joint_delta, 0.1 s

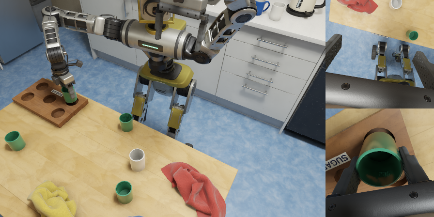R joints 121 78 -123 125 -86 85 -115, 340 -321 890, 0 0 -100, 34 94 0, 57. L joints 161 27 -119 62 -45 115 -153, 383 220 1322, 21 -2 -98, -9 -100 0, 110. Torso joints 337. Base. Camera 960 422 1691, -64 -27 -72, -40 92 1

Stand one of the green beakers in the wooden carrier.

R494500498500495494500496 B500500500
